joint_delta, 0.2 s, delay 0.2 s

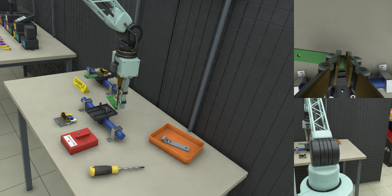R joints 21 55 73 0 51 12, 922 -349 84, 1 0 -100, -55 -83 0, 11. Torso joints 157. Base. Camera 87 -854 651, 81 36 -47, 48 -86 16

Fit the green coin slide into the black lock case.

R501448554501505764489 B500500500
